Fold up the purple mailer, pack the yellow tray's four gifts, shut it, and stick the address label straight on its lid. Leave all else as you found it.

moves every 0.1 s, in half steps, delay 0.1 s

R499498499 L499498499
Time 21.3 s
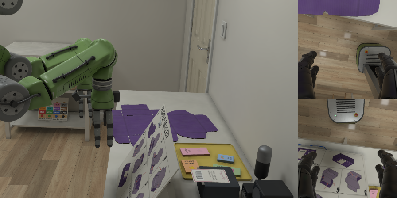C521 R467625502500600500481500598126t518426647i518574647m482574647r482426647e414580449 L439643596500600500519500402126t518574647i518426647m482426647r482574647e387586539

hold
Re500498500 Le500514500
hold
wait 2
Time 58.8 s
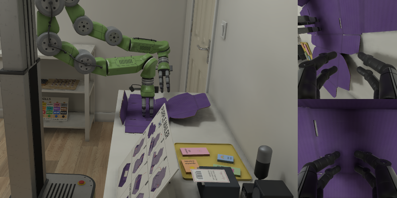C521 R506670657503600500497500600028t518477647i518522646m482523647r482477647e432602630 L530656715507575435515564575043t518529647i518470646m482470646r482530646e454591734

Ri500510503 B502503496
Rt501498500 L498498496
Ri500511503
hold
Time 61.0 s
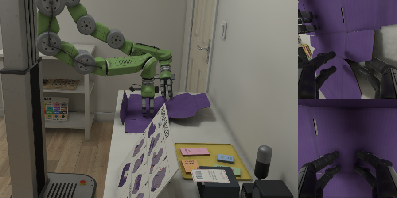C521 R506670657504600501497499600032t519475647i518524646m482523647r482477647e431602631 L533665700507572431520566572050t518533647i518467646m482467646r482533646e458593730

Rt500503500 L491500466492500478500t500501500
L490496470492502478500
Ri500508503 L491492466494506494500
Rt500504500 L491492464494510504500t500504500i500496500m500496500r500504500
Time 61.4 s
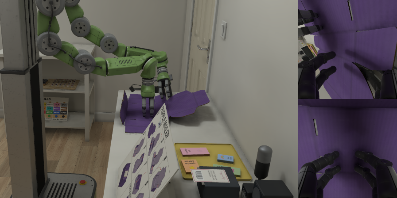C521 R506670657504600501497500600032t519475647i518524646m482523647r482477647e431602631 L532663693515568428530566569052t518535646i518467646m482467646r482533646e450599727

L486488474496516496500
L480484486496522482500t500505500i500495500m500495500r500505500
Rt500504500i500507503 L476482492496522476500t500505500i500496500m500495500r500505500
L476482494496522476500t500506500i500495500m500495500r500505500
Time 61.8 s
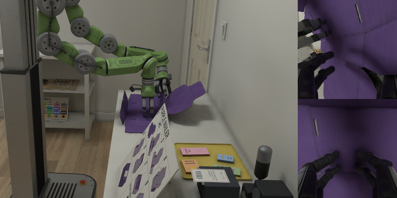C521 R506670657504600500497500600032t519476647i518524647m482523647r482477647e431602631 L528661689509565425543566562061t518540646i518463646m482463646r482540646e450599726

Rt499505500 L476484494498524476500t500506500i500495500m500494500r500504500
R492526498 L474486494498526476500t500505500i500494500m500494500r500503500
Ri500506503 L472486494498526476500t500506500i500494500m500494500r500503501
L472488492498526476500t500505500i500494500m500494500r500502501
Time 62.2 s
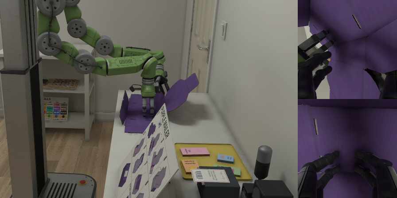C521 R507670657505600500497500600032t519476647i518524647m482523647r482477647e431602631 L523658689508562422563558552076t518549646i518457647m482456646r482550645e444602726

Rt499505499 L472490494498526476500t500505500i500494500m500495500r500502501
Rt499506499 L470492496500526474500m500496500r500499502
L472496496502524474500t500499500i500497500m500497500r500496502
L476498496502524476500i500498500
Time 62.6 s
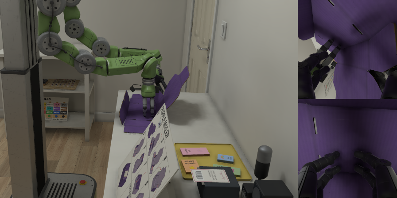C521 R507670657505600500497500600028t518477647i518522646m482523647r482477647e431602631 L517656690506560420580546540091t518557646i518451647m482451646r482558646e439605726

Ri500509504 L476500496502526476500t501495500r500492502
Rt500504499i500510504 L476502496502526474500t501494501i500498500m500498500r500491502
L476504496502526474500t501492501r500490502
Ri500512504 L478506498502526476500t500492501i500501500m500501500r500493502
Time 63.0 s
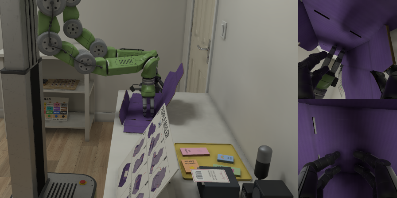C521 R507670657505600500497500600026t518478647i518520646m482523647r482477647e431602631 L512657691505558419591530527095t519559646i518449647m482449646r482558646e435607726

Ri500513504 L482508498504526476500t500488501i500510500m500510500r500488502
Rt501502500i500514505 L484510498506526474500t500482501i500520499m500520499r500478501
Ri500515505 L486512500506526474500t500475500i500527497m500528497r500468499
L486512500504526474500t500482500i500514499m500515499r500480500
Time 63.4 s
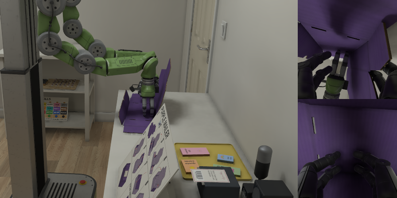C521 R507670657504600500497500600025t518479646i518520646m482523647r482477647e431602631 L509658692503558418598513512074t519552647i518462646m482462646r482549647e433608726

Rt501501500i500516504 L488512502504526474500t500486499i500506499r500490499
L490514504504522476500t500493500i500498501m500498501r500499500
Rt500499500i500516504 L494516504504520478500t500497500i500495501m500495501r500500499
Ri500516504 L494516504502518480500t500499500i500493501m500493501r500501500
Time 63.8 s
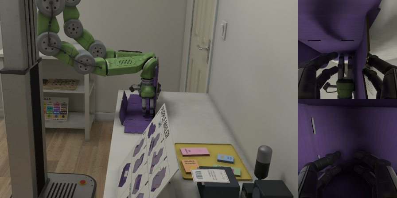C521 R506670657504600501496500600025t519480646i518521646m482523647r482477647e431602631 L508660693501558419600494497052t519540647i518472645m482472645r482540647e434609726

Rt500498501i500517504 L496516506502518480500t500501500i500493501m500493501r500501500
L496518506502514480500t500502500i500494500m500494500
L496520504502508480500t500502500i500496500m500496500r500499500
Rt500497502i500518505 L494524502502502480500i500497500m500497500
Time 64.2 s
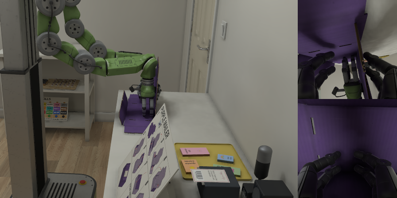C521 R506670657504600501497499600025t519480646i518521646m482523647r482477647e431602631 L507663694501558419597479486062t519541647i518464646m482464646r482547646e434610727

L494526500502500482500i500495500m500494500r500494500
Rt500496502i500519505 L492520500502500484500t500505500i500490500m500489500r500498500
Rt500495502i500519504 Lt500510500i500483501m500486500r500503500
L494520502i500479501
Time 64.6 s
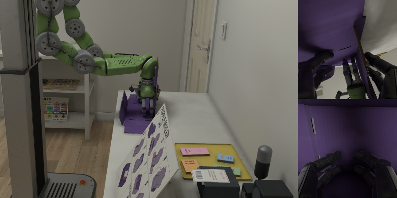C521 R506670657505600501497499600025t518480646i518521646m482523647r482477647e431602631 L507665694507558419594469487066t519545647i518464645m482456646r482550646e430614726

Rt500494502i500520504 Li500476501r500502501
Rt500493502 Li500473501
Li500470500
Rt500492502i500521504 Li500468499r500498500
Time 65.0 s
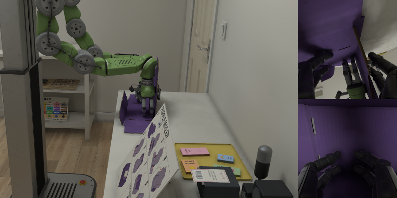C521 R506670657505600501497499600025t518480646i518521646m482523647r482477647e431602631 L507664694507558419594469487074t519552647i518462646m482448646r482554647e430615726

L492524500i500465498
Rt500491502 Li500463496
Ri500522504 Li500461495e488510498
Rt500490502 Li500460494
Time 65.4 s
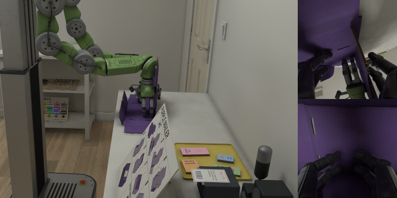C521 R506670657505600501497499600026t518479646i518521646m482523647r482477647e431602631 L508664695508558419594469487076t519552647i518460647m482448646r482553647e430615726

Ri500523504 Li500459493r500499500
Rt500490502 Li500458493
Ri500524504 Li500457492r500498500
Li500456491
R492516494500502498500t500498502i500507503m500497500r500503500 Li500455490
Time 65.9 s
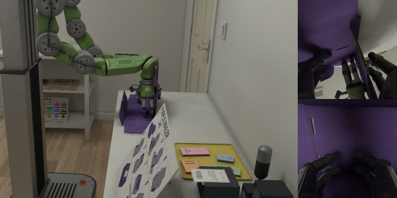C521 R506670657505600501497499600028t519477646i518521646m482523647r482477647e431603631 L508664694508557418594468487077t519552647i518459646m482448646r482552647e430615726

R482482476508504500500t500507501i500498501m500491500r500509500 Li500454489r500499500
R471450454518506500500t500511500i500495500m500495500r500510500 Li500454489
R477432438526504496500t500507499i500491499m500495500r500505500 Li500454489
R481444426530500496500t500505500i500493499m500495500r500504500 Li500454488
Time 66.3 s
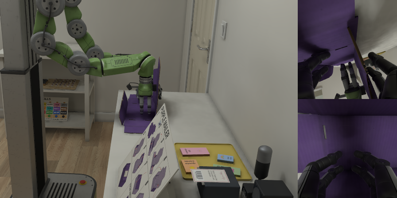C521 R503663650505599510500490600019t518484647i518520647m482517647r482485647e426603627 L509664694508557418594469487081t519552647i518455646m482448646r482551647e430616726

R487462416534498497500i500494500 L480528502504504496500
R491474410536498497500t500514494i500481491m500481491r500520491 Li500454488
R495480408536498495500t500501500i500497500m500499500r500501500 Li500454487
R503482412536498495500 Li500454487r500501500
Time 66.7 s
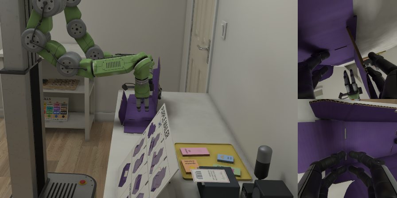C521 R500655633508593535498465594000t518493644i518507643m482507644r482494644e419602619 L508664694508557418594468487082t519552647i518454646m482448646r482551647e430615726

R515492420534496499500 Li500454487
R529502426534496501500i500503501 Li500454487
R547510435534498503500t500499500 Li500454487
R561518447532498504500
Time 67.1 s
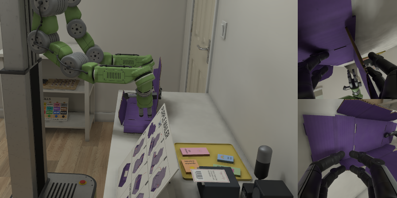C521 R504654617508581558496442581008t518488647i518512647m482512647r482488647e426600610 L508664694508557418594468487083t519552647i518453645m482448646r482552647e430615726

R572528469524498504500
R574536497514500504500
R567538533
R547538557
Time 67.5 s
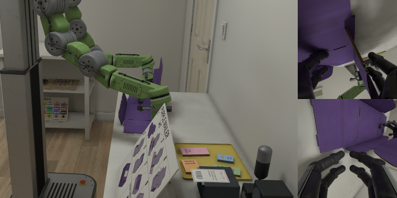C521 R519660612504569572497428570009t518487647i518512647m482512647r482488647e447595598 L509664694508557418594468487084t519552647i518452645m482448646r482552647e430615726

R503530564496502496500
R463520559496502490500
R431512549498500486500 Li500456488
R421508545500500484500
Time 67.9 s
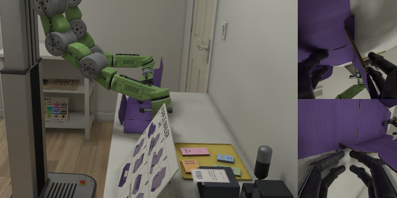C521 R518665623507570571494430571009t518487647i518512647m482512647r482488647e446598603 L509664694508557418594468487084t519552647i518452645m482448646r482552647e430615726

R427506557498502482500
R443506575494502480500 Li500457488
R465502589488502480500
R489500588484502482500
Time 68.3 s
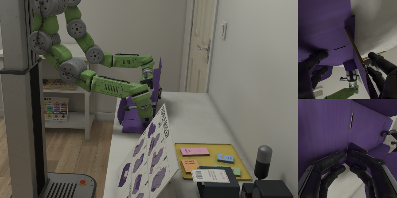C521 R505666635518571568486434573009t518487647i518512646m482511646r482488647e424607613 L508664694508557418594468487084t519552647i518452645m482448646r482552647e430615726

R517498574486502486500
R533496551490504492500m500503501 Li500458489
R526496528494502496500
R506492510498500500500 Lr500498500
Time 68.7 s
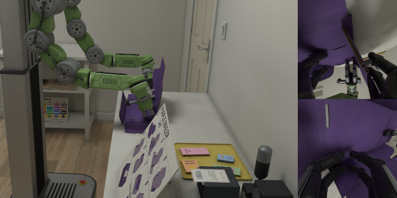C521 R509666649525576560482442580009t518487647i518512646m482512647r482487647e417609618 L508664695508557418594469487086t519552647i518450645m482448646r482553646e430615726

R474476502500500510500 Li500461490
R452452501500500518500
R456430495500500522500 L482530498i500462491
R472418482500500522500 Li500463491r500497500
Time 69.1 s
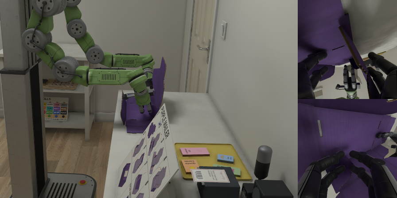C521 R503659649519578560487441580009t518487647i518512646m482513647r482487647e415608618 L508664695508558419594469487087t519552647i518449645m482448646r482553646e430615726

R481436454502498518500
R483462428504498514500 Li500464492
R483482408506498514500
R482492400506498512500 Li500465493r500498501
